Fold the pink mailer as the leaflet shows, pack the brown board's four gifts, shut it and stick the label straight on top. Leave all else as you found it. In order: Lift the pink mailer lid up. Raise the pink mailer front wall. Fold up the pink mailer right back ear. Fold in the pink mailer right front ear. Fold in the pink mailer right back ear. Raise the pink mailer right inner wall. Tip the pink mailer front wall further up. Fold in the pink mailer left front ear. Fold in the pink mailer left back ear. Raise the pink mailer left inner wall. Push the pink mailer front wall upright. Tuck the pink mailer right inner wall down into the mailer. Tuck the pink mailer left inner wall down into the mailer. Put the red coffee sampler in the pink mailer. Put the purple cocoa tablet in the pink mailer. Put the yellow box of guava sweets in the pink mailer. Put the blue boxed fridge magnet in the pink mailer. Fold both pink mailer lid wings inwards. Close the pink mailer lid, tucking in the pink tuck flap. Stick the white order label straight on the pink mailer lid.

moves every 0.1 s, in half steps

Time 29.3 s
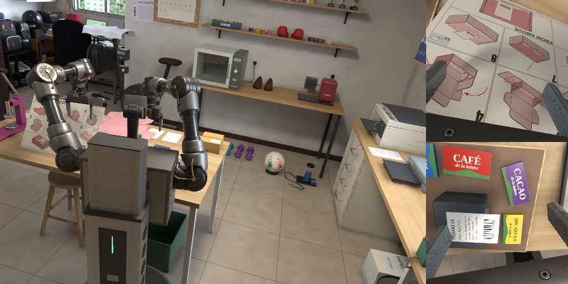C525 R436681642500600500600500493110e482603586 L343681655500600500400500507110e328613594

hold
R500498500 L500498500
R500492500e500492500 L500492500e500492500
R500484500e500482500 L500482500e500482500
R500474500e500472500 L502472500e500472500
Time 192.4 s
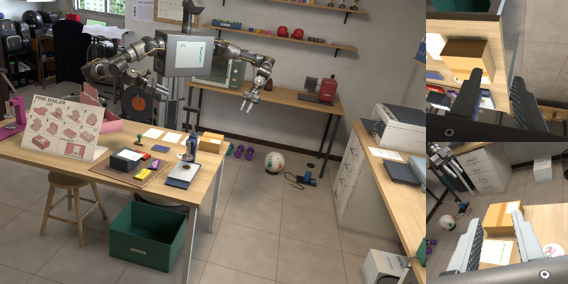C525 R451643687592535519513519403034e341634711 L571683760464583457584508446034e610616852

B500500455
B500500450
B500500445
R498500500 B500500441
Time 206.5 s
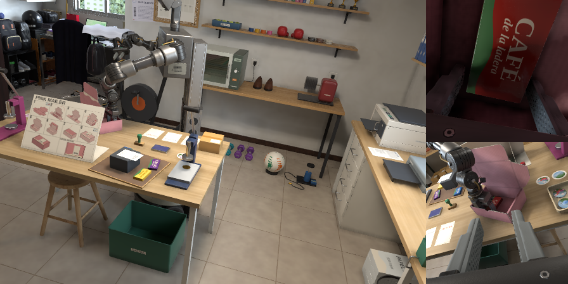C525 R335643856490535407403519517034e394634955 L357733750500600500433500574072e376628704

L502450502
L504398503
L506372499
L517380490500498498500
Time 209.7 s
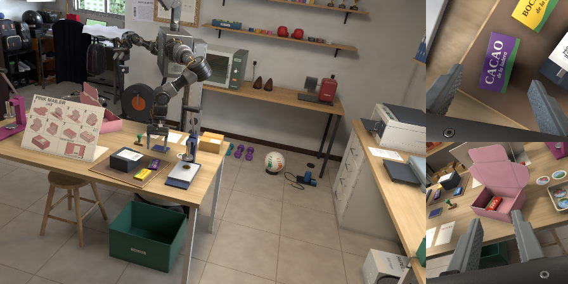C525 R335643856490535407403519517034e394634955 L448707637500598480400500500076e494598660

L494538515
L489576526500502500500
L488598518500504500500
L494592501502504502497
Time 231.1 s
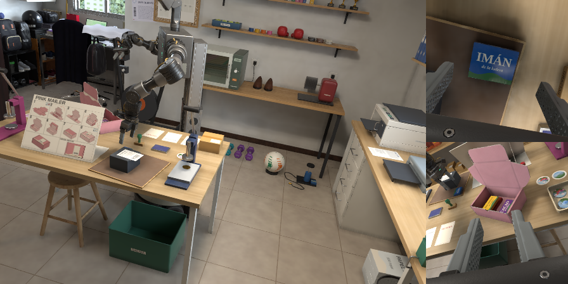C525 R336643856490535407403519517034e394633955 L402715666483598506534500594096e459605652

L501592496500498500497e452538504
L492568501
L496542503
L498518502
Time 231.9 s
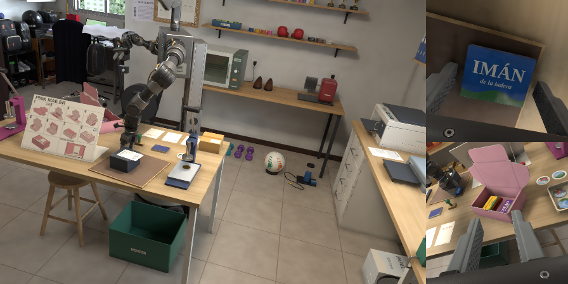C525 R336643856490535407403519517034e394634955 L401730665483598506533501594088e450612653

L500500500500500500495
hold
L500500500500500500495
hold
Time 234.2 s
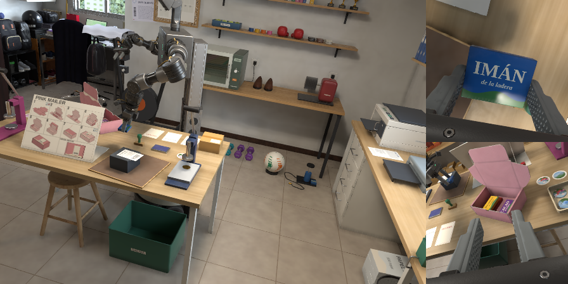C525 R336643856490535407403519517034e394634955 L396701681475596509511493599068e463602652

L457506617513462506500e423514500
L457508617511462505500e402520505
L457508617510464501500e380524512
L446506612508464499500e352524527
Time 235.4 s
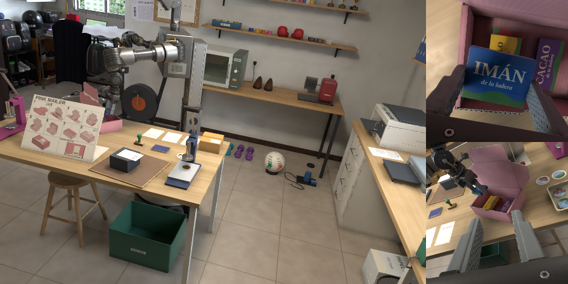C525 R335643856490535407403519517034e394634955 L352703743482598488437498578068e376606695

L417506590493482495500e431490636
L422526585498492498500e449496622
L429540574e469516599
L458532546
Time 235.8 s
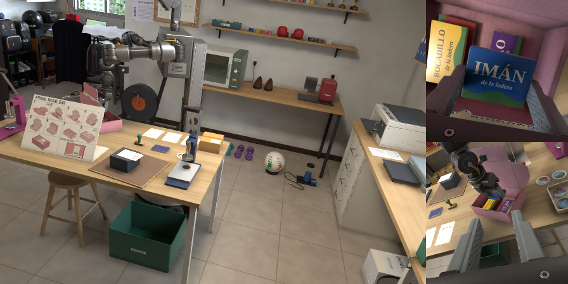C525 R335643856490535407403519517034e394634955 L338708758485598484432501574068e364607721

L484512516
hold
hold
hold
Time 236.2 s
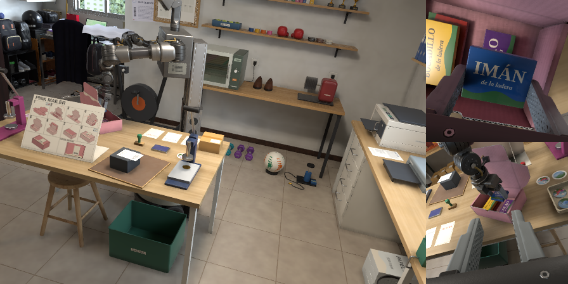C525 R336643856490535407403519517034e394634955 L336709760484598485433500574068e364608723

hold
L500532500
L500564498
L502580498
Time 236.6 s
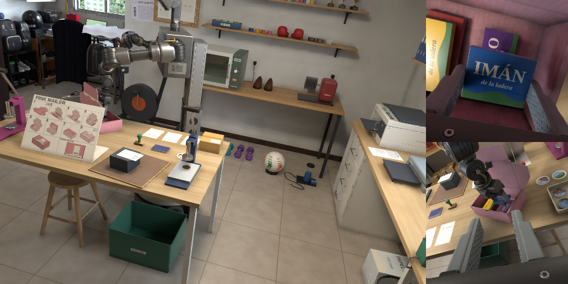C525 R336643856490535407403519517034e394634955 L336718760484598485433501574068e364613724

L502576498
L500558500
L500536500500500502516
L500518500
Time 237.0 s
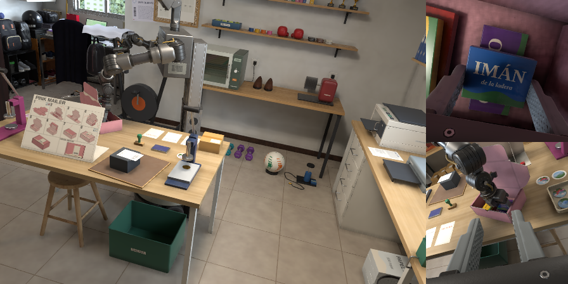C525 R335643856490535407403519517034e394633955 L336729760484598485433500574068e366622726

hold
hold
hold
hold
hold
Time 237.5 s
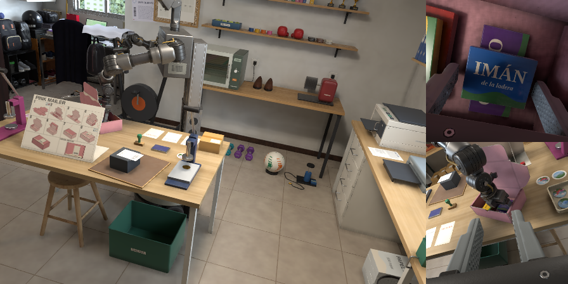C525 R335643856490535407403519517034e394634955 L336729760484598485433500574084e366623726

L507456507e491464495
L514414512
L514392512
L513396508502498500500
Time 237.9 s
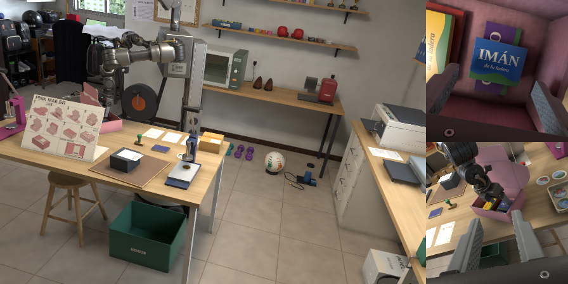C525 R335643856490535407403519517034e394634955 L338715762483598485433500574084e364613724

L514422498518490502500
L517450490539482505500
L522468483549476508500
L528472480552474509500
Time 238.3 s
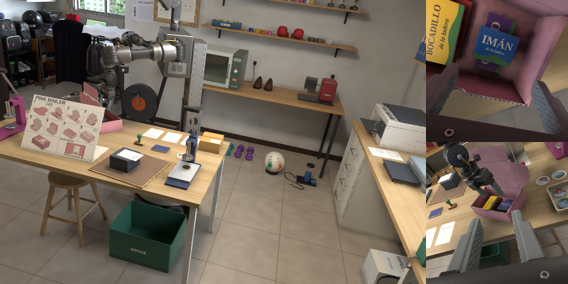C525 R335643857490535407403519517034e394634955 L341703761480598505425482564084e370607705

L532474480553474507500e589522363
L534476479553474507500e604528369
L538480479553474505500
L541482474553474503500
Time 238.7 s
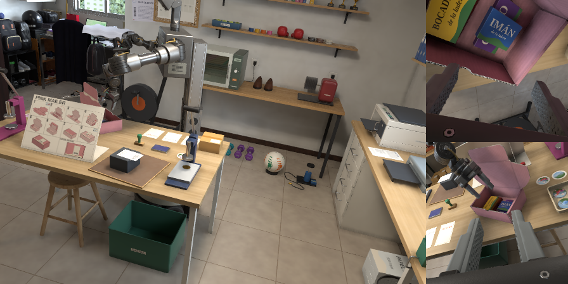C525 R335643856490535407403519517034e394633955 L348698757472589535417459538084e390613679

L544484470552472499500
L548484467550470497500
L550482467546466494500
L554480465543464492500
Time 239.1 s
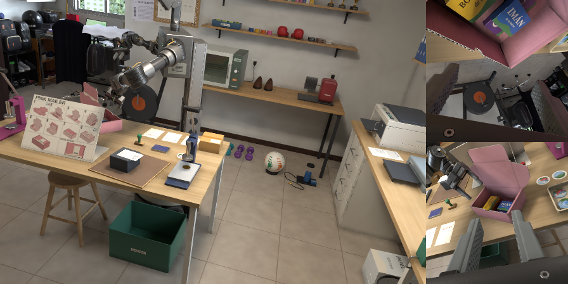C525 R336643856490535407403519517034e394633955 L358695751463574556412453503084e416620663

L558480464541460491500
L556482464535462489500
L535488477521476493500
L515494490510490497500
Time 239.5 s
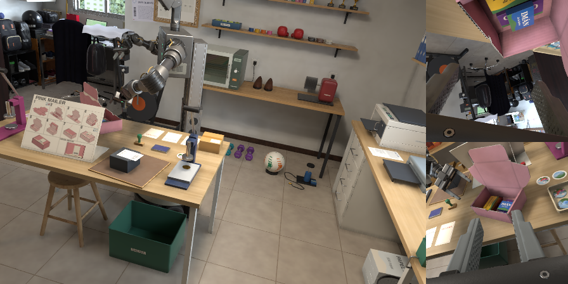C525 R336643856490535407403519517034e394633955 L368691744453563562412461472084e437621656

hold
hold
hold
hold
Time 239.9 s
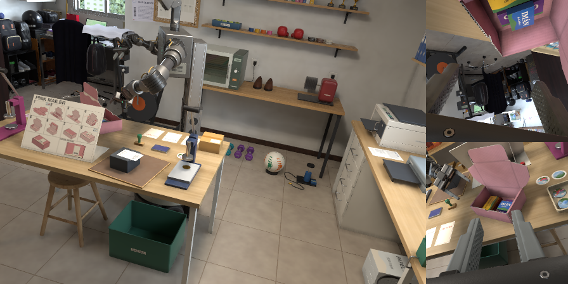C525 R335643856490535407403519517034e394633955 L368691744452562562412462470084e438621656

hold
L502502500
hold
hold
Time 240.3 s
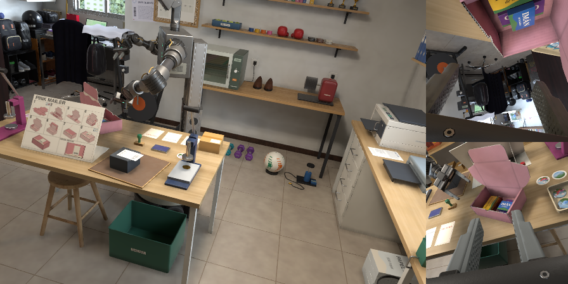C525 R335643856490535407403519517034e394633955 L369691744452562562412462471084e438621656

hold
hold
B500500507
B500500521
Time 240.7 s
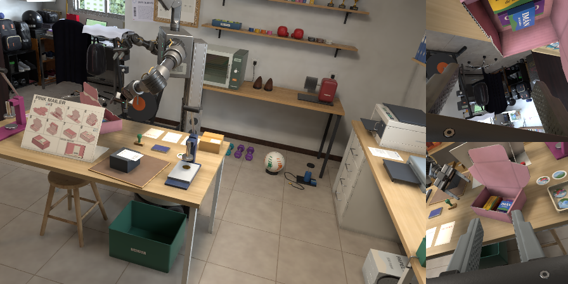C525 R336643856490535407403519517034e393633955 L369691744452562562412462470084e439621656

R500500498 L502500500 B500500538
B500500551
L503500496 B500500562
R499498496 B500500570
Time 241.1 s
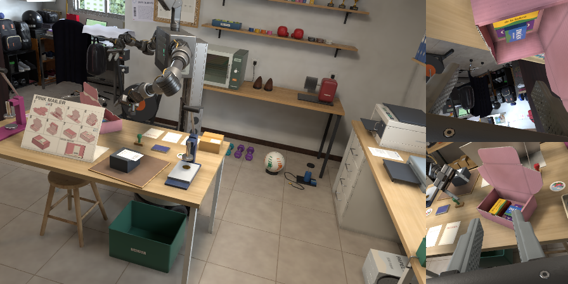C525 R331643839504535406402519504034e374634945 L380691732444562555417462458084e461621655

B500500574
L500500500500498500500 B500500574
B500500571
B500500564
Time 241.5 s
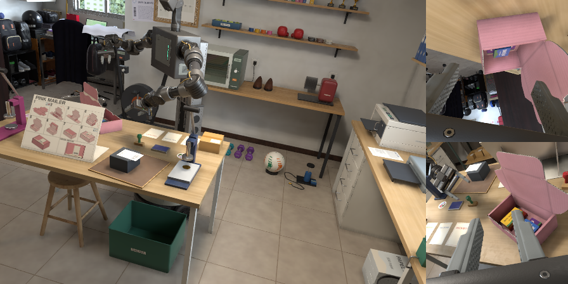C525 R328643811524535409403519482034e348633924 L399691718433562541429462441084e495621660

B500500555
R500500502 B500500542
L498500502 B500500526
R499500504 L496500503500502500500 B500500511
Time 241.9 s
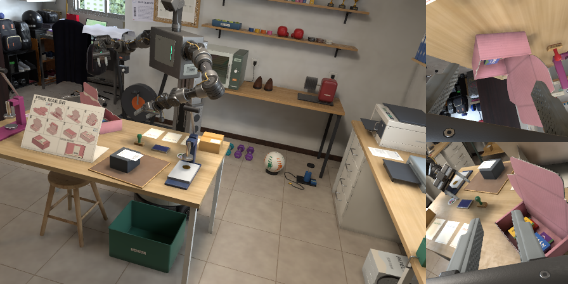C525 R330643795535535413407519470034e334633909 L412691711429562532437462432084e514621667

R499500504
L498498502
hold
hold
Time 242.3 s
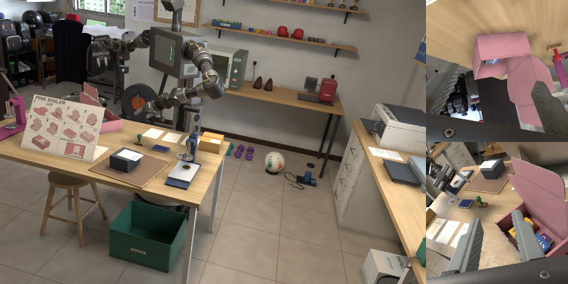C525 R329643795535535413407519470034e334633909 L412691712429562532437462432084e514621667

hold
R479528495473492493500 L451488492505502489500
R455560492448486489506 L401476485511504478495
R434586488436484488500 L370470479515506476500
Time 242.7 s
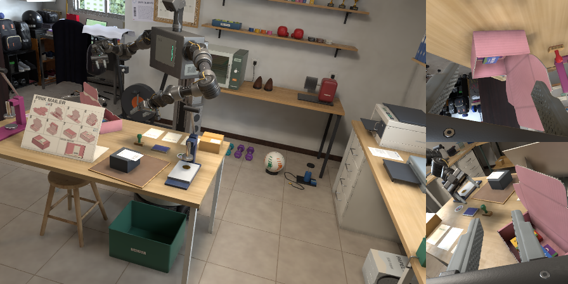C525 R326648794541518411409517462034e337642906 L403689710433565536433469432084e503620664

R428592487439484494500 L370472481517504478495
R442582487456488500500 L391476482516504482495e376478494
R456564488474490505500 L415482485514504486500e399480501
R462558489485490508500 L424484488515502490495e410488508
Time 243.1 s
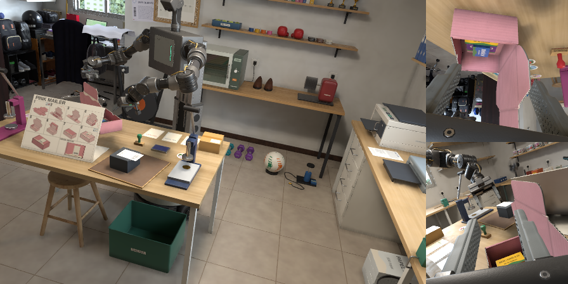C525 R313665791550487414414504449040e330648890 L379684706444569546428487432079e477616662

R459558491498492512500 L424494490517502492500e413498513
R455564492510492517500 L418504489519502493495
R454566490519490520500 L420512490517504494500
R454562474532488526500 L445506493512502496495
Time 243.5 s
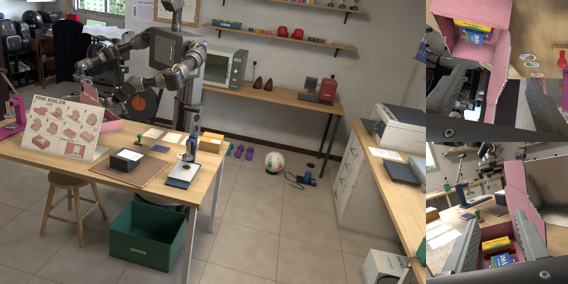C525 R304677790557495418418496443040e316638874 L363684704449565556426500433069e459617666

R456560455547486532500
R465544436557484537500 L500500498500498502495
R476526426559484535500 L504500499500500502500
R487510445544490525500 L502500500500500500495
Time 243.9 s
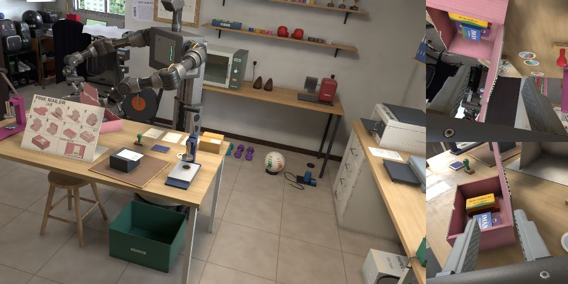C525 R296686778561536430425499434040e307624853 L360684704449564557426501433060e456618667

R495506476
R500504500506500503500 L500500502500500500495
R501500504
L500498502500500500495
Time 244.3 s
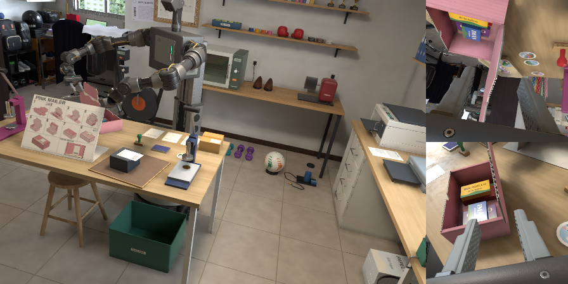C525 R296687775560546435426502433040e306621850 L360684704449564557426502433050e456618667

L502500498
R503500496 L502500498500500500495
R510508487500498500496 L493510507
R529524458498496498500 L474534530500498500496
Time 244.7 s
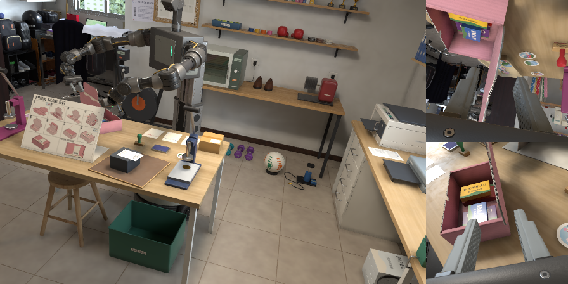C525 R296687774561546435426502433040e306621849 L360685704449564557426502433040e456618667

R543534442 L459550542
R534530453500498500496 L466542533500498500496
R519516475 L482524518
R511506491500500500496 L495508509498500500496
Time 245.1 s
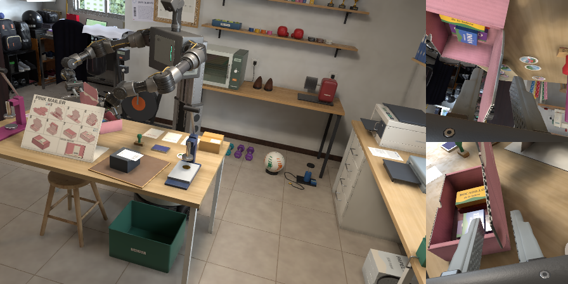C525 R303693764562545436428502431032e308627844 L353693711449564557427502432032e449624672

R504500499
R500498502500502500496 L500498500500500500496
hold
R498500500500500500496 L500502500500500500496
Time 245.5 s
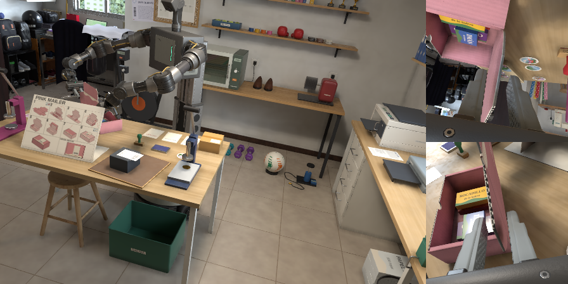C525 R304693764562545435427502432024e308627845 L353693711449564557427502432024e448624672

R500500500 L500500500
R502500500500500500496 L502500500500500500496
hold
R500500500500500500496 L500500500500500500496
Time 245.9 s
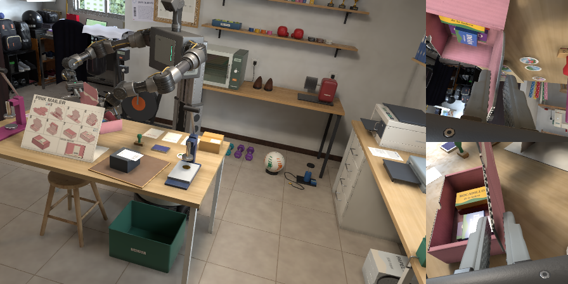C525 R304693764562545436427502432016e308627844 L353693711449564557427502432016e448624672

hold
R500500500500500500497 L500498500500500500497
hold
R500498500500500500497 L500500500500500500497
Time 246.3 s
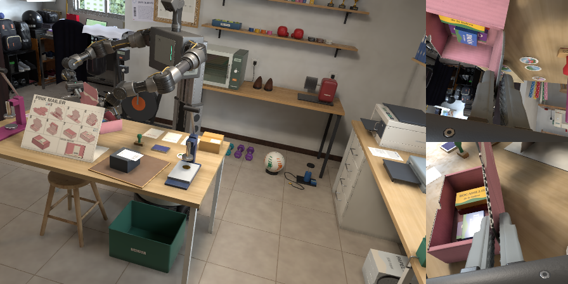C525 R304693764562545436427502432008e308627844 L353693711449564557427502432009e448624672

hold
L500500500500500500497
hold
R500500500500500500497
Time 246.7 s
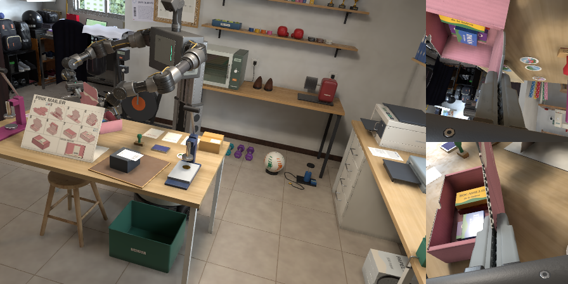C525 R304693764562545436427502431003e308627844 L353693711449564557427502432002e448624672

L500500502500498500506
hold
R500498500500500500506 L500500500
hold
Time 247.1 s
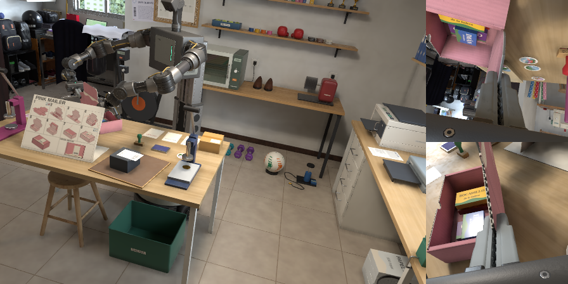C525 R304693764562545436427502432002e308627844 L353693711448564557427502432003e449624672

hold
hold
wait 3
R502498502 L500500498
hold
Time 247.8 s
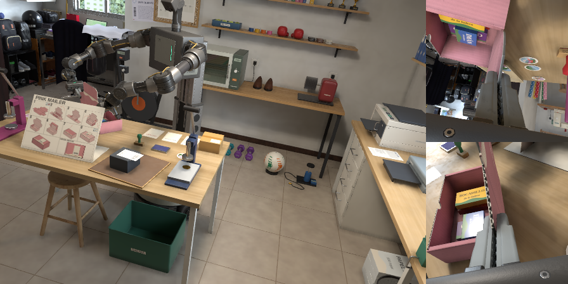C525 R304693764562545436427502432002e308627844 L353693711449564557427502432003e449624672

hold
hold
R509500505500518500500 L505500505498482500500
R515502510500538500500 L509500511498460500500
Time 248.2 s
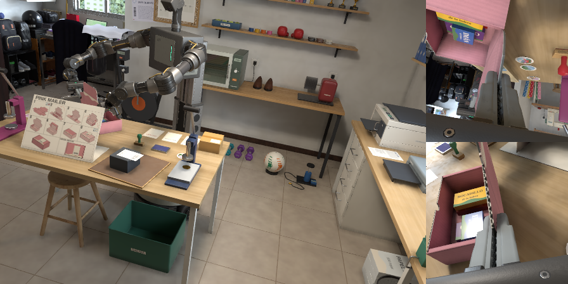C525 R304693765556546431422502438002e308629849 L354693711444565552433502426003e450625672

R522500513500558502500e548560667 L513500522500442500500e563536488
R526500513500566500500 L513500524500432500500
R527500509500574500500 L510500527502426500500
R529498502500580500500 L506500528502422500500
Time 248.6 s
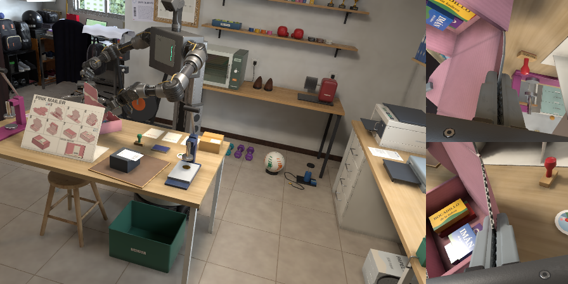C525 R309693767516547413402500483003e319639880 L356693716427565518476500403003e461633671

R532498500498582498500 L502500530502420500500
R532496496498580498500 L498502533502418500500e444558554
R529496490498580500500 L494502533500420500500
R526496486496578501500e584618463 L488502530500422500500
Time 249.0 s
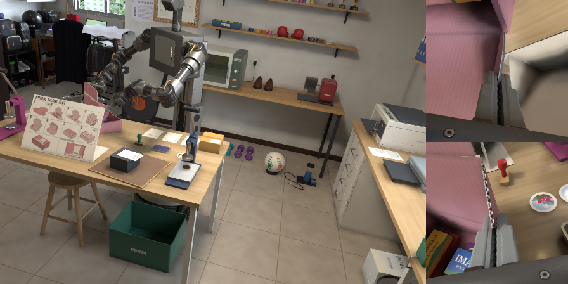C525 R315692766464547419408499540003e331652888 L356693722429566475533500406003e452646681

R526498486494570501500e627648437 L489502528499428504500
R527500488490560503500 L495504525495438507500
R528508496489550506500 L499506524493452507500
R525510503489536506500 L503508520495466507500
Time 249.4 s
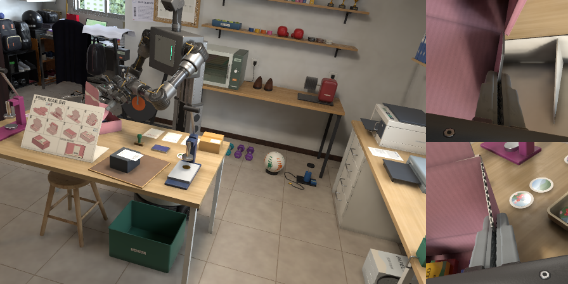C525 R319693765436542436429499570002e361680873 L355694726441562448566500425003e440658700

R521512507485524510500 L506512517497480506500
R518516514482510514500 L513518519497492506500
R520522517478502519500 L519524520497498504500
R521526519479496523500 L521528519497502504500
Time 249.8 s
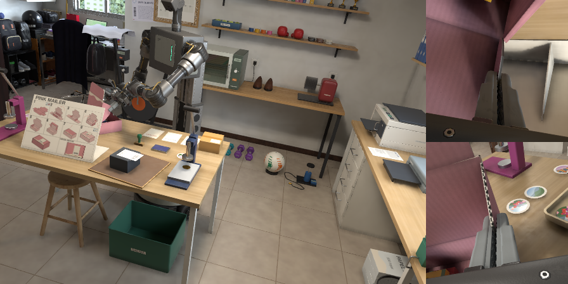C525 R323696768425523437436502577003e374685872 L358697730442557441572502431003e435656702

R521530521479496523500 L522530517495504505500
R519534520479496523500 L520532516495506505500
R516530516484496516500 L513526510496504503500
L504514503498500500506
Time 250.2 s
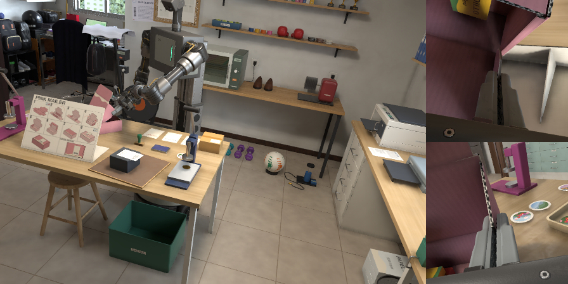C525 R326701771425502433433502575003e378685877 L361702733438552441570502428003e431651701

R504512503500500498500 L500504500
hold
hold
hold
hold
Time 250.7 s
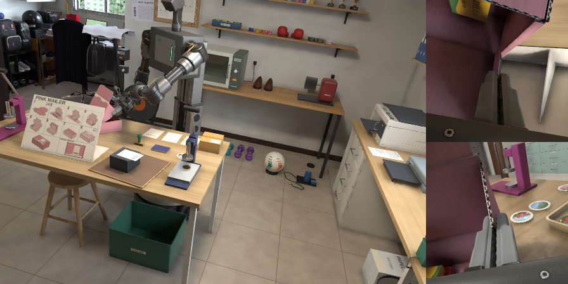C525 R326701771425502434434502575002e378685877 L361703733438552441570502429003e430651702

R505500495501504494500 L499498496502498498500
R509496491499508492500 L499498494503498496500
R511496489497510492500
R513498490494508497500 L501500496498500502500
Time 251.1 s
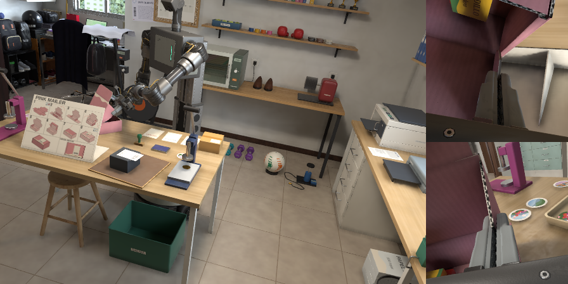C525 R327701770421505439439504579003e382686873 L361702732439554442570503429003e432653701

R509502495490504503500 L502506502495500507500
R508506501489500508500 L503510506491500509500
R506508503489498508500 L503512506491498509500e476492517
R506508501491498507500 L503510504491500507500
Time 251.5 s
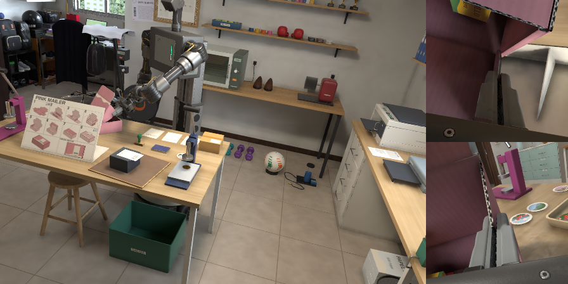C525 R329702770420496440440506579003e385688871 L362704733436547439571504429003e428649702

R506504499 L502508502495500505500
hold
hold
R504500499498498500500 L500502502498500500519
hold
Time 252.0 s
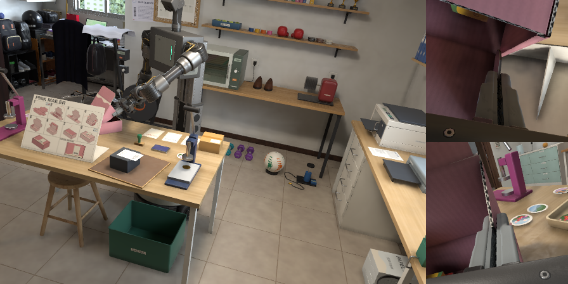C525 R329703770420494440440506580003e386688870 L362704733435545438570504429003e427649703

hold
hold
L500500500
hold
L504496503
